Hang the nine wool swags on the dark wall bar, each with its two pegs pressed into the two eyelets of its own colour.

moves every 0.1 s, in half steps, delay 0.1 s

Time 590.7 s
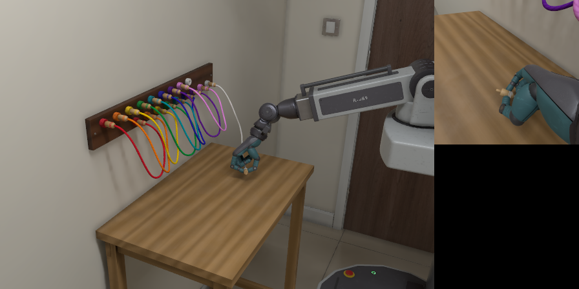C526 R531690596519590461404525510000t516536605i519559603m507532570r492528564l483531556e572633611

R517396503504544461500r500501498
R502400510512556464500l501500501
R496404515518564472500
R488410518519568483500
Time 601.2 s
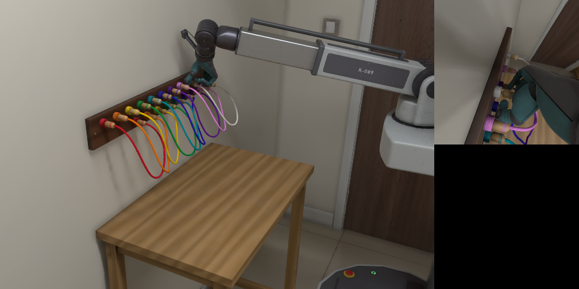C526 R480625628448585500555534576012t517526604i517570605m507535586r492531577l482532569e518579603

hold
hold
hold
R506502504
R511504504t500502500i500499500
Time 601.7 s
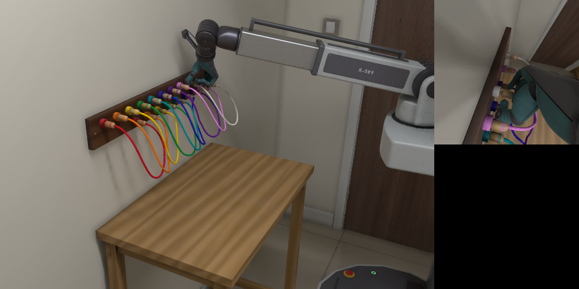C526 R480625628448585500555534576012t517526604i517570605m506536587r492531578l482532570e518579603

R508504503t500505500i500496500
hold
Ri500496500
Rt500502500i501495500
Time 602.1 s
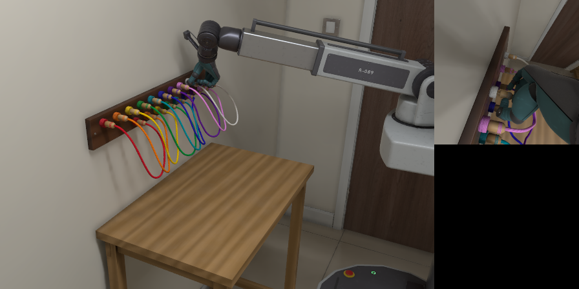C526 R482625628448585500555534576006t517530604i518566605m506536587r492531578l482532570e520580603

Ri501495499
Rt500502500i501495499
Rt500503500i500495499
Rt500499500i500495499
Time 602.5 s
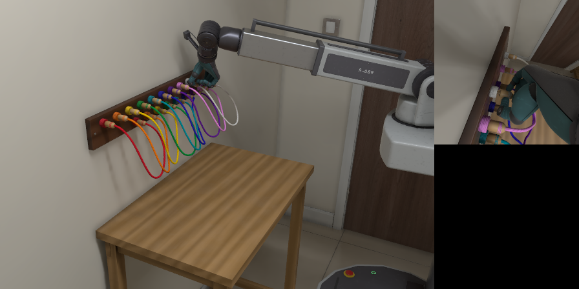C526 R482625628448585500555534576002t517532604i519561604m506536587r492531578l482532570e520580603

Rt501504498i501496498m500500499r500500498l501500499
Rt502510494i502492494m500498496r500499496l501499497
Rt502515492i503489492l502499496
Rm500498496r500499496l502499496
